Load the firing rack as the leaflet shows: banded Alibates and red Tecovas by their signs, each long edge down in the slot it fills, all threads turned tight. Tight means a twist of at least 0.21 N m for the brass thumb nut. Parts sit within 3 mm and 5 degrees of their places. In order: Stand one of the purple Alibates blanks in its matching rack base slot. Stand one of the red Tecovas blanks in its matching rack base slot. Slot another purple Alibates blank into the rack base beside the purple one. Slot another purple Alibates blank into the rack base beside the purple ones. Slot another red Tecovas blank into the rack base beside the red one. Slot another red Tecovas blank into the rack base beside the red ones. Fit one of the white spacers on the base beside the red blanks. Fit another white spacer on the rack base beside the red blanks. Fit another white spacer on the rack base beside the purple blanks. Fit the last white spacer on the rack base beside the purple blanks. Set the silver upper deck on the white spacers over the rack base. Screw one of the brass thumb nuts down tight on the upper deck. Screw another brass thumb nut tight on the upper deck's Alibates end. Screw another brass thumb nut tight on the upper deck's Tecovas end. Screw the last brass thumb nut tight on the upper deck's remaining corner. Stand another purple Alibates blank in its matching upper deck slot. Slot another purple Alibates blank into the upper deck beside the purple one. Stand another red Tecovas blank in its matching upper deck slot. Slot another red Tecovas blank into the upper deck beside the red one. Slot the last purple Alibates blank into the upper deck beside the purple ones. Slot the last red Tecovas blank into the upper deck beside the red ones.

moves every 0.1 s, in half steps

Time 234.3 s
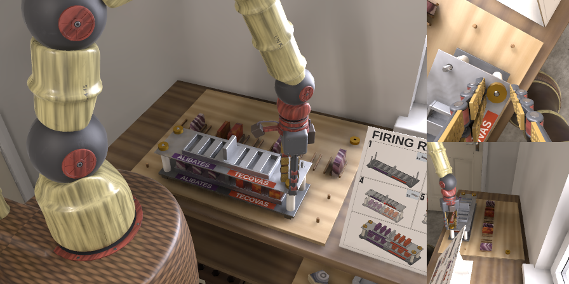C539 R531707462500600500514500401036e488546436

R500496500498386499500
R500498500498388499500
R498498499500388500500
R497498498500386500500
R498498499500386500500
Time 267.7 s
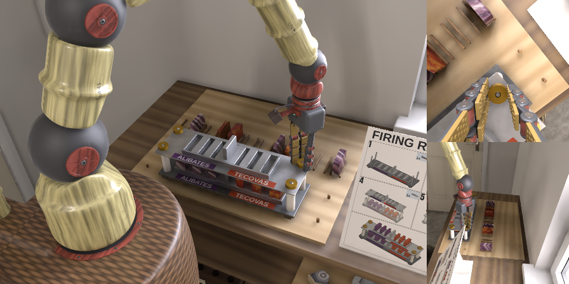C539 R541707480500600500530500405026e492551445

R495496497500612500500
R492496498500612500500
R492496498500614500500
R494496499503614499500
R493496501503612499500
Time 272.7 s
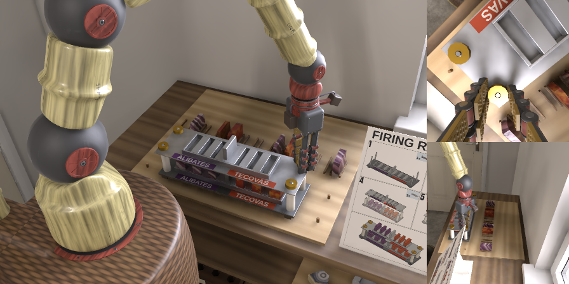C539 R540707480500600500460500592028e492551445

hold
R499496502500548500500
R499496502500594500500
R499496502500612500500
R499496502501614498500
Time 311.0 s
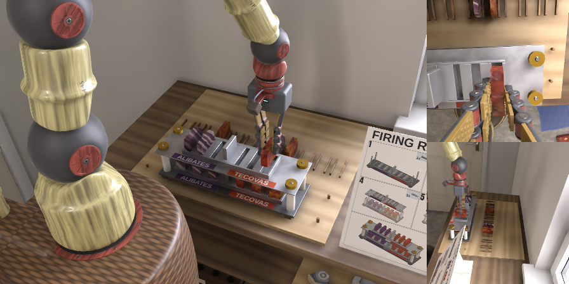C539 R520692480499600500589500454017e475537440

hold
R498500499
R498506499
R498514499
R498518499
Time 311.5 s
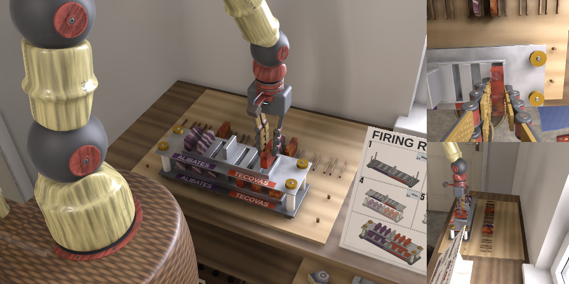C539 R520694480499600500589501454017e476538441

R498520499
R497520498
R497516498
R498510499
R499504497
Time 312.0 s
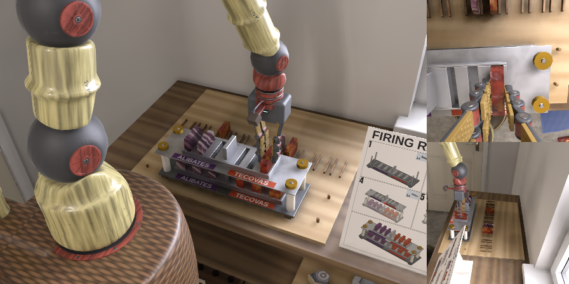C539 R519700480499600500589501454017e479541443

hold
R498496499
hold
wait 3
R496496500
hold
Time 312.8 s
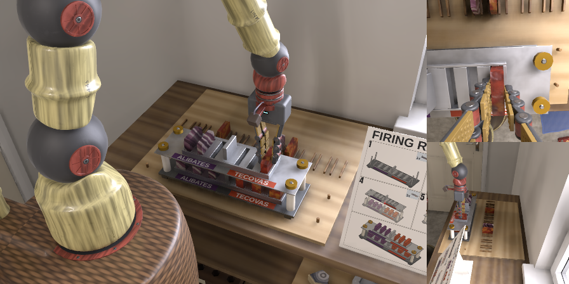C539 R519700480499600500589501454017e479541444

hold
hold
R498498499500502500511
hold
hold
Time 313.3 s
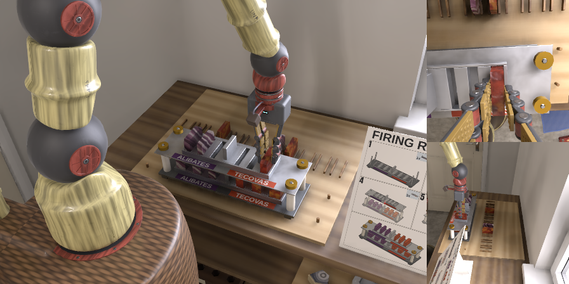C539 R519700480499600499588501453017e479541444

hold
hold
hold
hold
hold
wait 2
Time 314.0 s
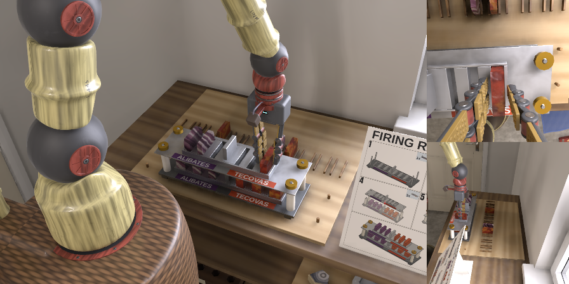C539 R519700480499600500588501453028e479541444

R498470499
R499440502500500500497
R507418516
R514422533
R530456561
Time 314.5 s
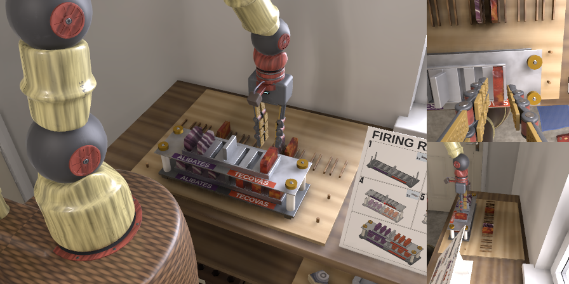C539 R521686483500600500588500453028e473534440

R540502580500500500500
R542538585
R539550582
R535558572
R532560569
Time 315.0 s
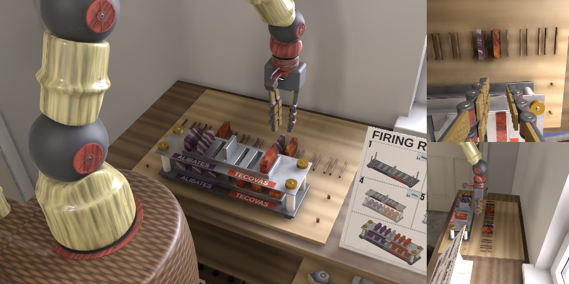C539 R532695505499600499588500453025e483547455

R531568563
R528572557
R519572540
R510560524
R502534508
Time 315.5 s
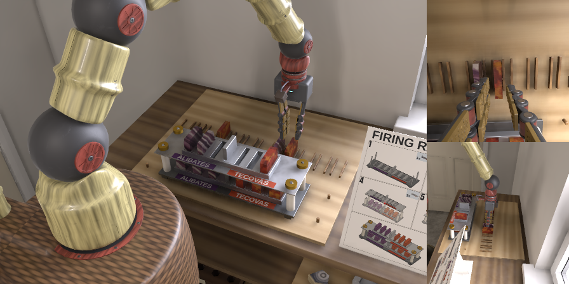C539 R538714518499600499588501453025e491565466

hold
hold
hold
hold
R500500500
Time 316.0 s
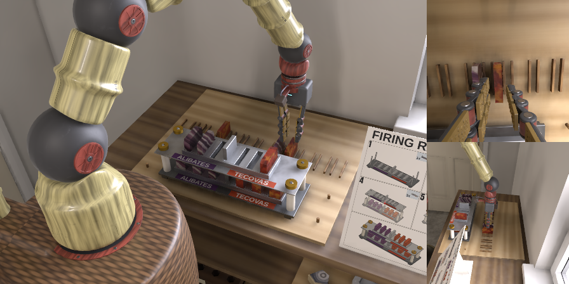C539 R538715518499600500588500453025e492566467

hold
hold
hold
R498516499
R498534499
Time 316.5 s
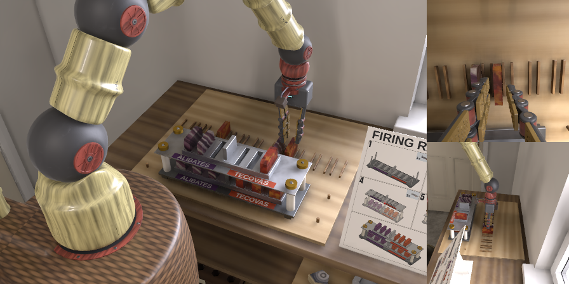C539 R538718518499600500588500453025e492567467

R498540499
R499528502
R498516499
R497506498
hold
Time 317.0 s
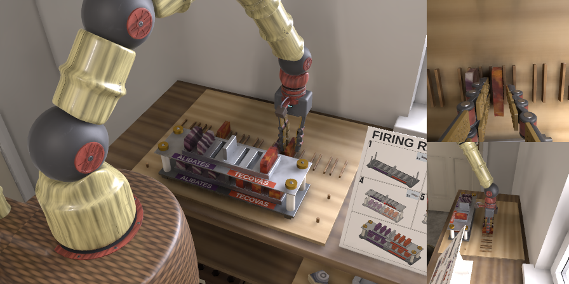C539 R538724518499600500588500453025e494572469

R498498499
R498498499498500499475
hold
hold
hold
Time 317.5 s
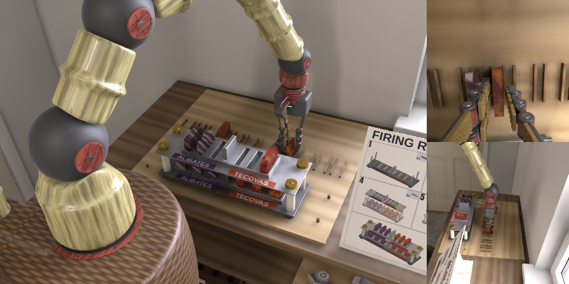C539 R538725518500600499588500453018e494573470

hold
hold
hold
hold
hold
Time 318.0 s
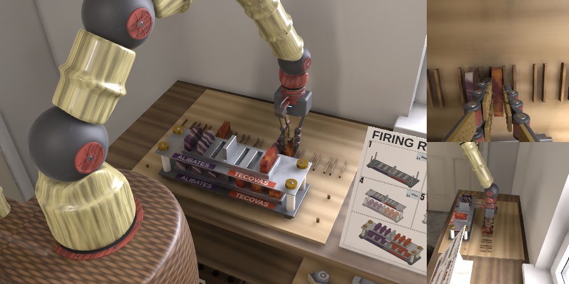C539 R538725518500600499588500453013e494573470

hold
hold
hold
R498494499
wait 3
R497470496
R497442496
R494414494
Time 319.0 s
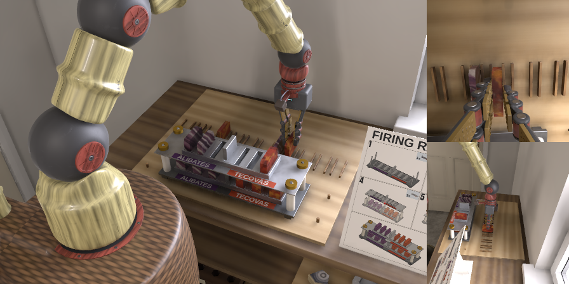C539 R538717518500600499588500453013e492568468

R488402489500500500500
R482398483
R476402473
R466410463
R458420451
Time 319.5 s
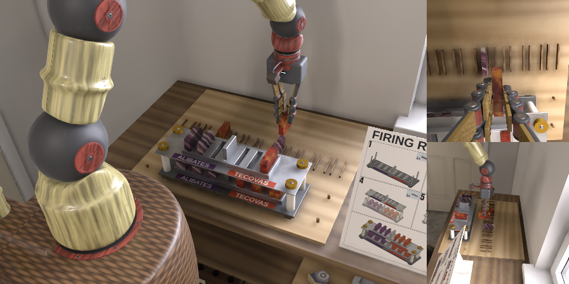C539 R532692511501600500588499453013e483549458

R451434440
R443446434
R437462428
R436476425
R438502426
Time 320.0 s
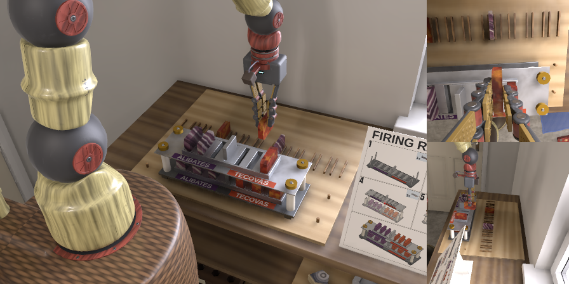C539 R517682493501600500588499453013e471534444

R444524432
R460544452
R480548478
R493532492
hold
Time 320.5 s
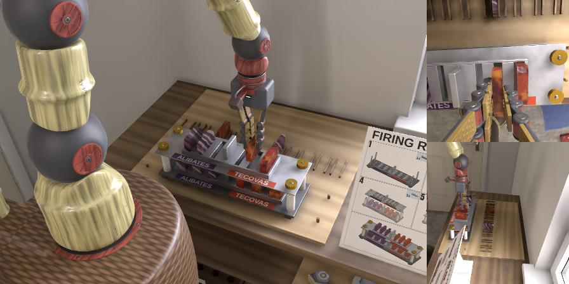C539 R510692485500600499588500453013e470536443

hold
R497494496
hold
R500506500502500501500
R500514500
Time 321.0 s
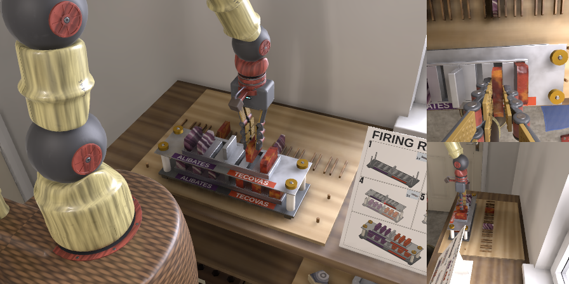C539 R510693485499600500588500453013e470536443

R499518497
R499518497
R499518497
R499518497
R498514499
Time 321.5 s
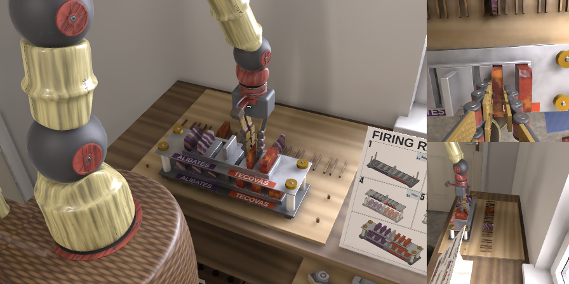C539 R510699484499600500588501453013e473539445

R498508499
hold
hold
hold
R498498499499500502511
hold
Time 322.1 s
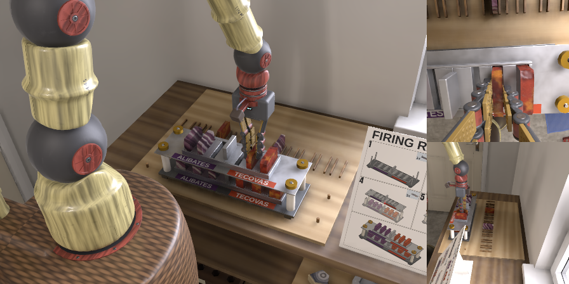C539 R510700485499600500588501453013e474540446

hold
hold
hold
hold
hold
hold
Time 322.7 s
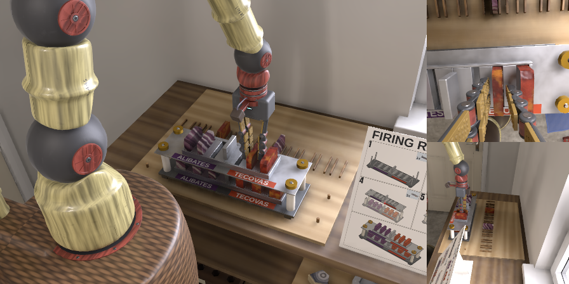C539 R510700485499600500588501453024e474540446

R499470497
R500442500
R507420516501500498497
R515422534
R530456561
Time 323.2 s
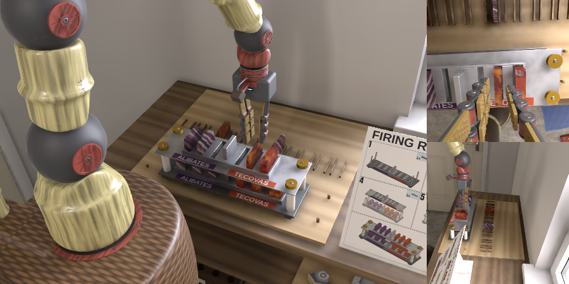C539 R512686488500600500588500453024e469534441

R540502580
R544536585
R541552578
R536558571
R533560567
